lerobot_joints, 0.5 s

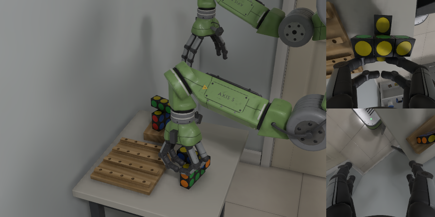R joints 9 -26 85 55 117 152 58, 461 -260 966, 0 0 -100, 65 76 0, 126, tips 18 -74 147, 18 74 147, -18 74 147, -18 -74 147. L joints -7 -33 62 74 43 -136 41, 395 191 843, -5 14 -99, -96 25 9, 16, tips 18 17 130, 18 -16 131, -18 -9 128, -18 9 128. Torso joints 744. Base. Camera 156 949 1518, 31 -80 -52, -94 -35 -2
{"right_j1.pos": 9.4, "right_j2.pos": -25.6, "right_j3.pos": 85.1, "right_j4.pos": 55.0, "right_j5.pos": 116.6, "right_j6.pos": 152.0, "right_j7.pos": 58.1, "right_grip.pos": 100, "right_thumb_x.pos": 18.4, "right_thumb_y.pos": -73.8, "right_thumb_z.pos": 146.7, "right_index_x.pos": 18.4, "right_index_y.pos": 73.7, "right_index_z.pos": 146.7, "right_middle_x.pos": -18.4, "right_middle_y.pos": 73.7, "right_middle_z.pos": 146.7, "right_ring_x.pos": -18.4, "right_ring_y.pos": -73.7, "right_ring_z.pos": 146.7, "left_j1.pos": -7.2, "left_j2.pos": -32.5, "left_j3.pos": 61.7, "left_j4.pos": 73.7, "left_j5.pos": 43.1, "left_j6.pos": -135.7, "left_j7.pos": 41.1, "left_grip.pos": 13, "left_thumb_x.pos": 18.1, "left_thumb_y.pos": 16.5, "left_thumb_z.pos": 129.9, "left_index_x.pos": 18.4, "left_index_y.pos": -15.9, "left_index_z.pos": 131.3, "left_middle_x.pos": -18.4, "left_middle_y.pos": -9.0, "left_middle_z.pos": 127.9, "left_ring_x.pos": -18.4, "left_ring_y.pos": 8.7, "left_ring_z.pos": 127.5, "t1.pos": 744.5, "forward.pos": 0.0, "left.pos": 0.0, "turn_left.pos": 0.0}

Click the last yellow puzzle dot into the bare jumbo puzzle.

{"right_j1.pos": 9.3, "right_j2.pos": -25.6, "right_j3.pos": 85.2, "right_j4.pos": 54.9, "right_j5.pos": 116.5, "right_j6.pos": 152.0, "right_j7.pos": 58.1, "right_grip.pos": 100, "right_thumb_x.pos": 18.4, "right_thumb_y.pos": -73.8, "right_thumb_z.pos": 146.7, "right_index_x.pos": 18.4, "right_index_y.pos": 73.6, "right_index_z.pos": 146.7, "right_middle_x.pos": -18.4, "right_middle_y.pos": 73.6, "right_middle_z.pos": 146.7, "right_ring_x.pos": -18.4, "right_ring_y.pos": -73.6, "right_ring_z.pos": 146.7, "left_j1.pos": -7.1, "left_j2.pos": -32.4, "left_j3.pos": 61.3, "left_j4.pos": 73.8, "left_j5.pos": 42.7, "left_j6.pos": -135.2, "left_j7.pos": 40.7, "left_grip.pos": 1, "left_thumb_x.pos": 18.1, "left_thumb_y.pos": 14.5, "left_thumb_z.pos": 128.8, "left_index_x.pos": 18.4, "left_index_y.pos": -11.9, "left_index_z.pos": 129.4, "left_middle_x.pos": -18.4, "left_middle_y.pos": -8.9, "left_middle_z.pos": 127.9, "left_ring_x.pos": -18.4, "left_ring_y.pos": 9.1, "left_ring_z.pos": 127.7, "t1.pos": 744.5, "forward.pos": 0.0, "left.pos": 0.0, "turn_left.pos": 0.0}
